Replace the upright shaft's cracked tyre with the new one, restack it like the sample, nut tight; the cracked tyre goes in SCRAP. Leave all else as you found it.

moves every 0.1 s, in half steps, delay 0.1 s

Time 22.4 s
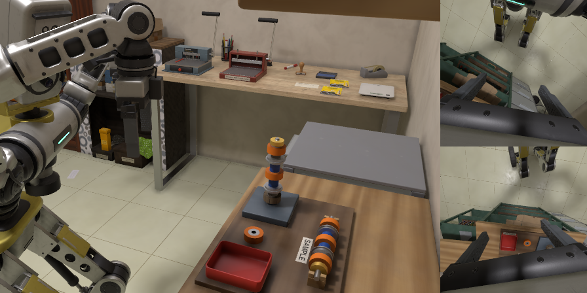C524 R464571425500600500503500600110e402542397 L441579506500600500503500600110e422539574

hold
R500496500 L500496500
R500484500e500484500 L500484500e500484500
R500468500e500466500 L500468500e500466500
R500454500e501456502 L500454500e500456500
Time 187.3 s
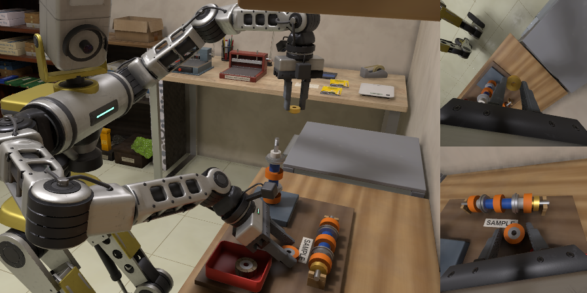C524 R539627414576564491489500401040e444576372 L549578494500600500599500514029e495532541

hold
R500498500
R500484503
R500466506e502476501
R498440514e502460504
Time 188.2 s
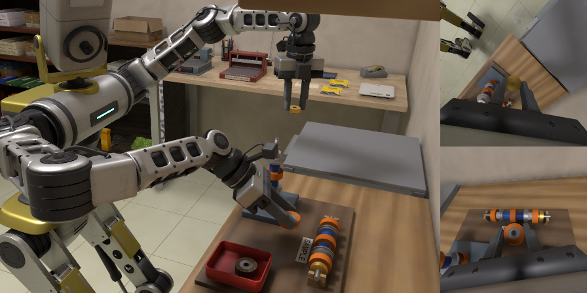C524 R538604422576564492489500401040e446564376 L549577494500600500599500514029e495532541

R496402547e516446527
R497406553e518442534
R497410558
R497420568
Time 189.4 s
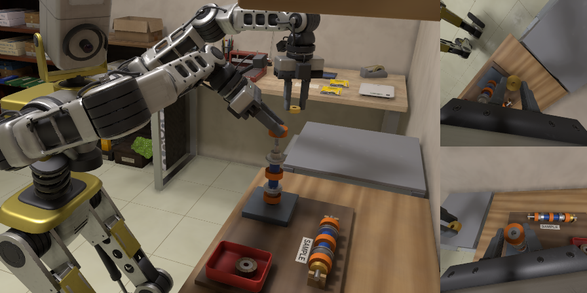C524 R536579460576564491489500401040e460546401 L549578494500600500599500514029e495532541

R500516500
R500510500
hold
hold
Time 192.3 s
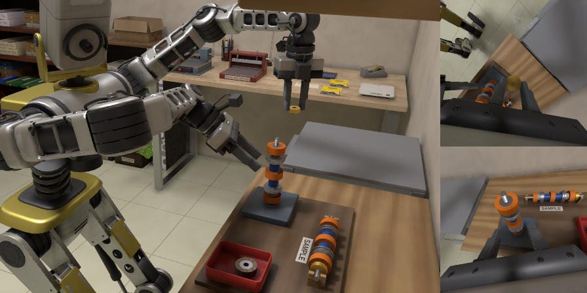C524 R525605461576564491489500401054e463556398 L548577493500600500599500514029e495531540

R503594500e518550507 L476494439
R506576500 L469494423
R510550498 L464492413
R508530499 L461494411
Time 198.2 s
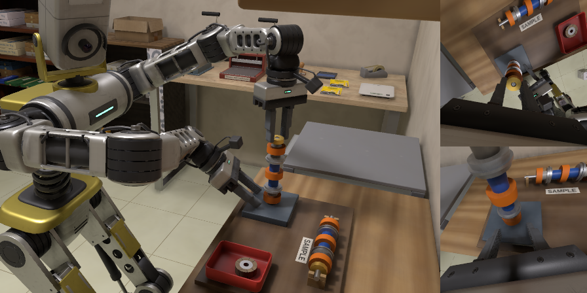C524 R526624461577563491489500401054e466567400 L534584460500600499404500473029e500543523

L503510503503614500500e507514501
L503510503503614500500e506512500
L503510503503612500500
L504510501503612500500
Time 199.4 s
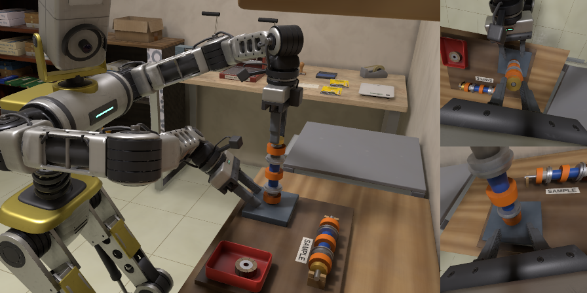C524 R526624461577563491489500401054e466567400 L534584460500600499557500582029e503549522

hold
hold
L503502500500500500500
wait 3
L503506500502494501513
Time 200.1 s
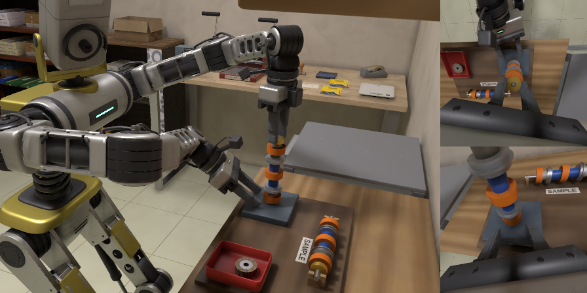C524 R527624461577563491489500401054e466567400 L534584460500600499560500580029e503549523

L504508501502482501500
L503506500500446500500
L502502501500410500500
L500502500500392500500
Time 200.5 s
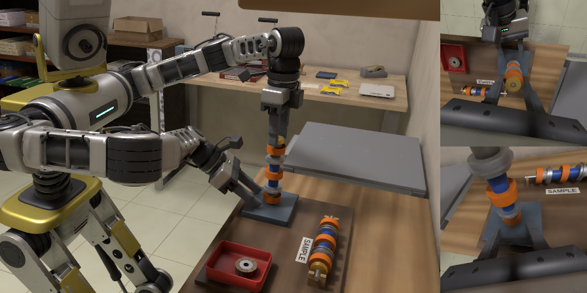C524 R527624461577563491489500401054e466567400 L534585460500600500535500594042e503549523

L501502498500388500500
L503502500500388500500
L503500500500388500500
L501500498499388502500
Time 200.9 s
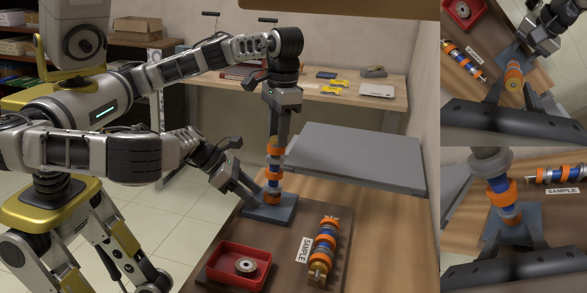C524 R527624461577563491489500401054e466567400 L534585461500600500454500589042e502548522

L501500498499390502500e493488505
L503502500500390500500
L503502500500388500500
L501502498500388500500
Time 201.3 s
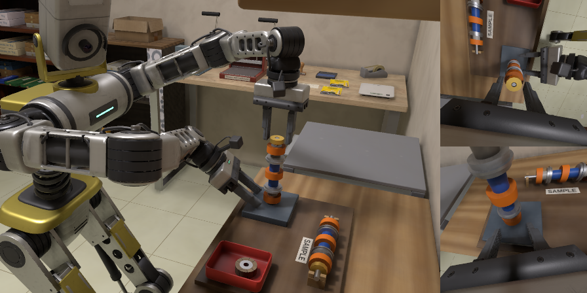C524 R527624461577563491489500401054e466567400 L534585460500600500403500526042e501546523

L502500501500388500500
L500502500500388500500
L503502500500388500500
L503500500500390500500e491484498
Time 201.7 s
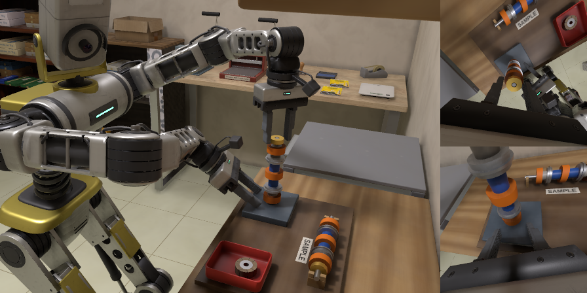C524 R527624461577563491489500401054e466567400 L534585461500600500417500445042e501544523

L503500500500390500500
L501502498500388500500
L501502498500388500500
L501502498500390500500
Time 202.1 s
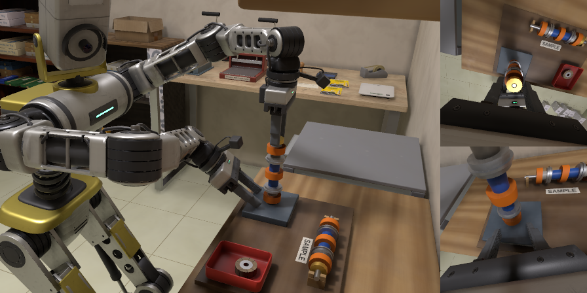C524 R527624461577563491489500401054e466567400 L534585460500600500485500401042e499541522

L501500498500390500500
L503500500500388500500
L503502500500388500500e486482498
L502502501499388502500
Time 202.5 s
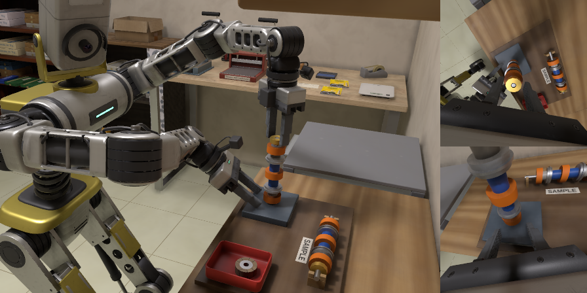C524 R527624461577563491489500401054e466567400 L534585460500600500563500423042e497538521

L500500500500388500500
L501502498500390500500
L503502500500398500500
L503502500500434500500
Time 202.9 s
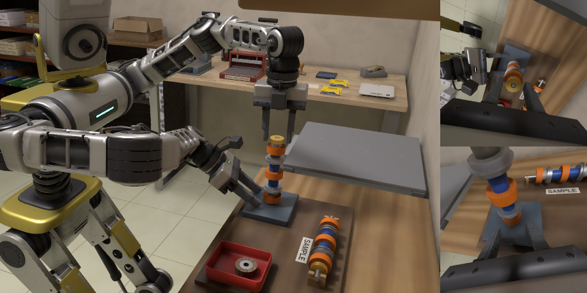C524 R527624461577563491489500401054e466567400 L534585460500600500600500494042e495535521

hold
hold
hold
L503500500500506500460
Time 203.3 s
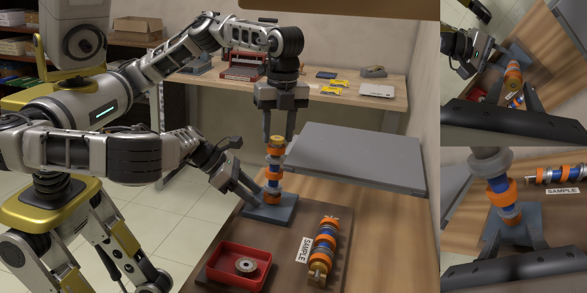C524 R527624461577563491489500401054e466567400 L534585460500600500599500514042e495535520

L503502500500520500460
L503502500500556500471
L503502500500590500500
L503502500500608500500
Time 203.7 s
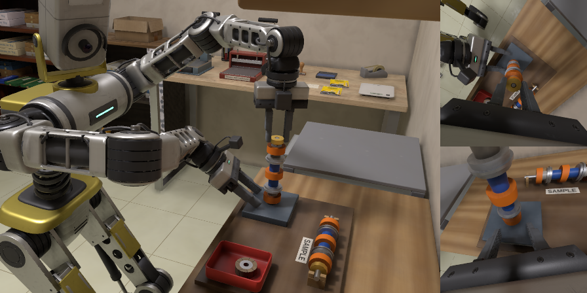C524 R527624461577563491489500401054e466567400 L534585460500600500599500484029e496536521

L503502500500612500500
L503502500500612500500
L503502500500610500500
L503502500500610500500
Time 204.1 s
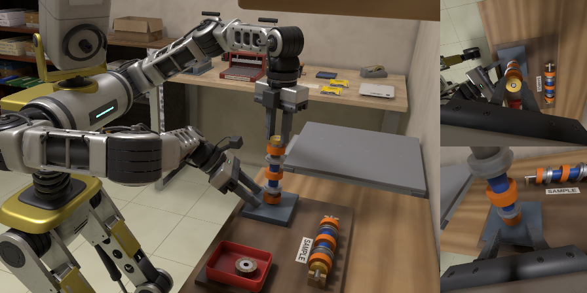C524 R527624461577563491489500401054e466567400 L534585460500600500555500416029e498540522

L502502501500612500500
L502502501501612498500
L502502501501612498500e504506501
L502502501503612500500
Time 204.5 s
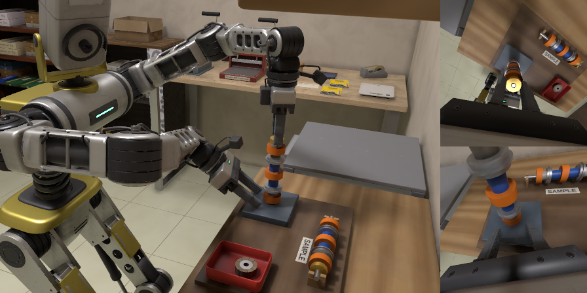C524 R527624461577563491489500401054e466567400 L534585460500600499475499403029e500542523

L502502501503612500500
L502502501501612498500
L503502503501610498500
L503502503501610498500
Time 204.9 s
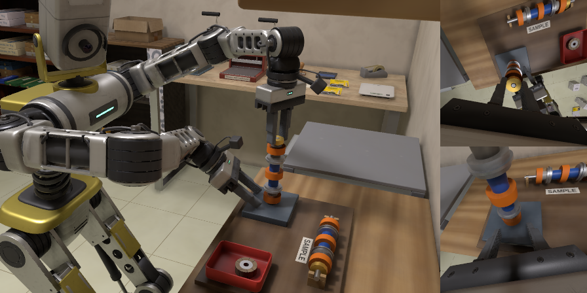C524 R527624461577563491489500401054e466567400 L534585460500600499411500454029e501545523

L503502503501612498500
L503502503501612498500
L503502503501612498500
L503502503501612498500e502502501
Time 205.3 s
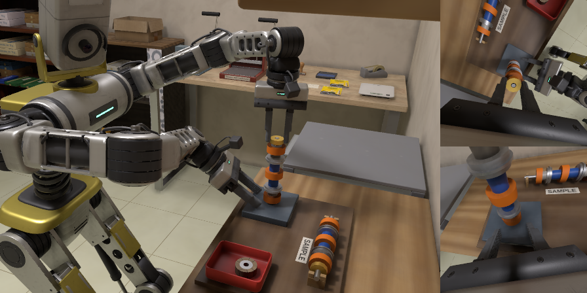C524 R527624461577563491489500401054e466567400 L534585460500600500406500535029e502547523

L504502501501610498500
L504502501501610498500
L504502501500612500500
L504502501500612500500
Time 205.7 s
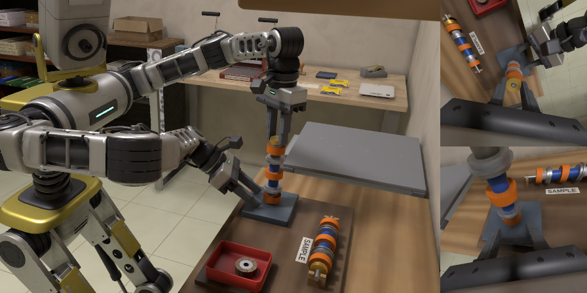C524 R526624461577563491489500401054e466567400 L534585460500600500463500593029e503548522

L504502501501612498500
L504502501501612498500
L504502501500604500500
L504502501500564500500
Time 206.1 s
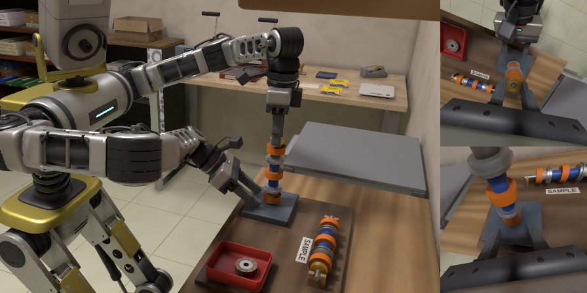C524 R526624461577563491489500401054e466567400 L534585460500600500544500590029e503550522

L504502501500522500500
hold
hold
L503502500500500500500
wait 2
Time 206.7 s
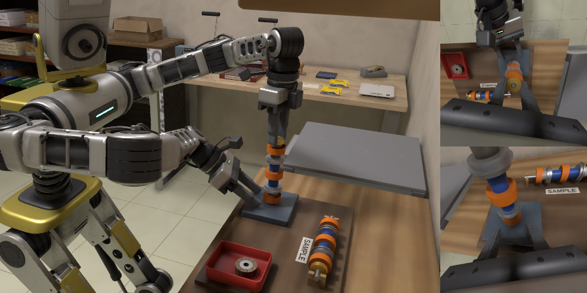C524 R526624461577563491489500401054e466567400 L534585460500600500561500579029e503551522

hold
L503502500500500500500
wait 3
L503502500500498500513
L503502500500492500500
L503502500500480500500
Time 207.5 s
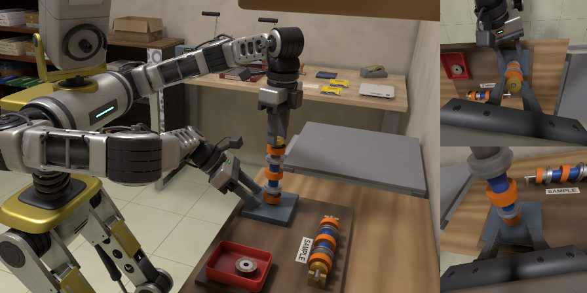C524 R527624461577563491489500401054e466567400 L534585460500600500560500580042e503551522

L503502500500444500500
L503500500500408500500
L501500498500392500500
L501500498500390500500
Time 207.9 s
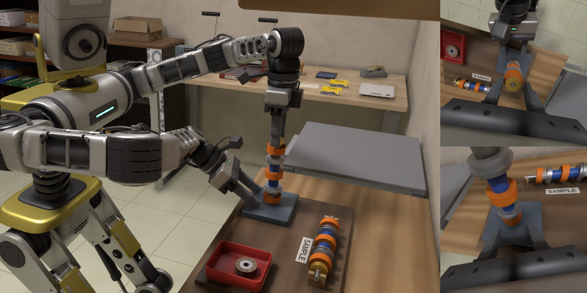C524 R527624461577563491489500401054e466567400 L534585461500600500515500599042e503550522

L501502498500390500500
L502502501500388500500
L500502500500388500500
L503502500500388500500
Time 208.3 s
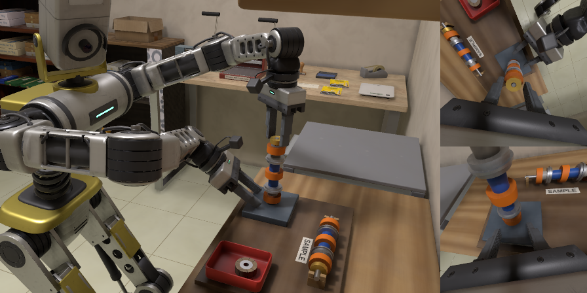C524 R527624461577563491489500401054e466567400 L534585461500600500436500577042e503548523

L503502500500390500500
L501500498498390499500e495486503
L501500498498388499500
L503502500499388502500
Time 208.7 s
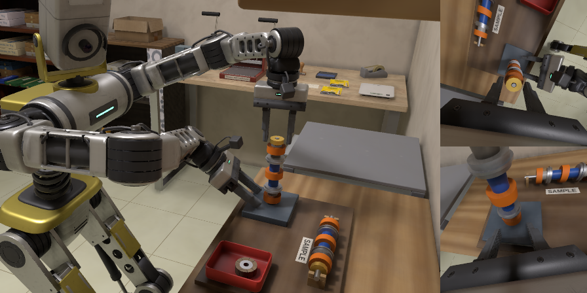C524 R527624461577563491489500401054e466567400 L534585460501600500400501505042e502546523

L503502500499388502500
L503502500500388500500
L500500500500390500500
L501502498500390500500e491484498
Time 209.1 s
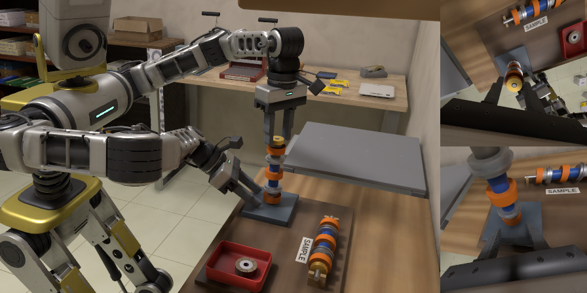C524 R527624461577563491489500401054e466567400 L534585460500600500430500429042e501545523

L503502500500388500500
L503500500500388500500
L503500500500388500500
L501502498500388500500
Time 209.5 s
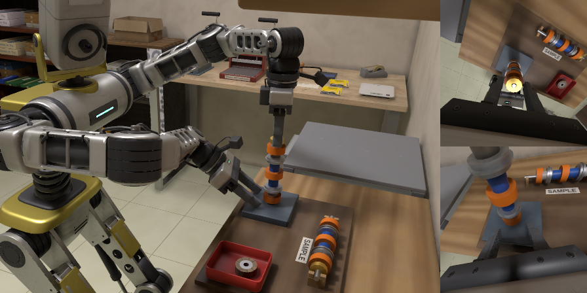C524 R527624461577563491489500401054e466567400 L534585460500600500506500400042e499542522

L500502500500390500500
L500502500499390502500
L503502500499388502500
L503502500500388500500
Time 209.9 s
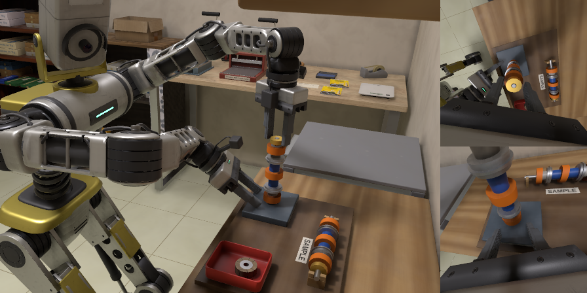C524 R527624461577563491489500401054e466567400 L534585460500600500578500437042e498540522

L501500498500388500500
L501500498500396500500e487482494
L503502500500436500500
L503502500500478500500
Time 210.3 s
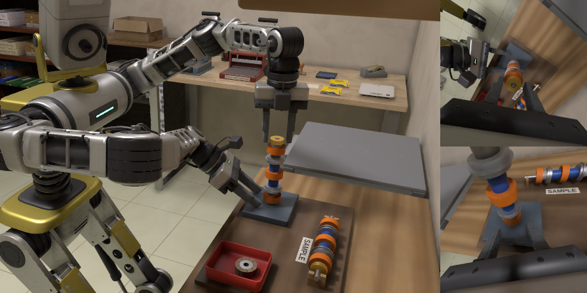C524 R527624461577563491489500401054e466567400 L534585460500600500600500510042e496537521

hold
hold
L503502500500506500460
L503502500500518500460
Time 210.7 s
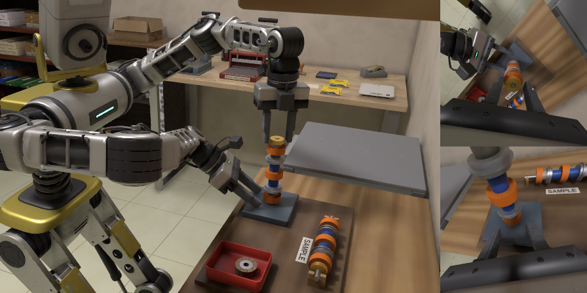C524 R527624461577563491489500401054e466567400 L534585460500600500599500513042e496537521

L500502500500556500460
L503502500500592500490
L503502500500608500490
L503502500500610500490
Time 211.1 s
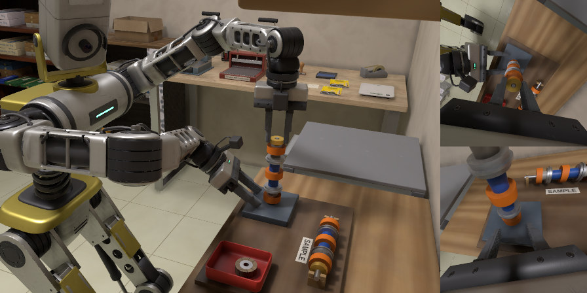C524 R527624461577563491489500401054e466567400 L534585460500600500594500465029e498539522

L503502500500612500500
L503502500500612500500
L503502500501612498500
L502502501501612498500
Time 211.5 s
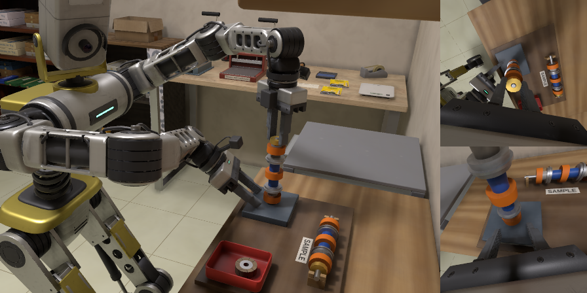C524 R527624461577563491489500401054e466567400 L534585460500600500536500407029e499542523

L502502501500612500500
L502502501502612501500
L502502501503610500500
L502502501501610498500
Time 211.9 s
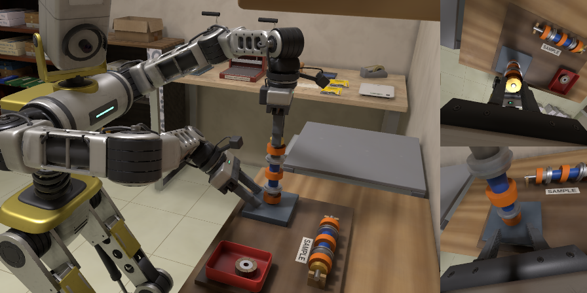C524 R527624461577563491489500401054e466567400 L534586460500600500455500411029e501545523

L502502501501612498500e502504501
L502502501501612498500
L503502503501612498500
L503502503501612498500
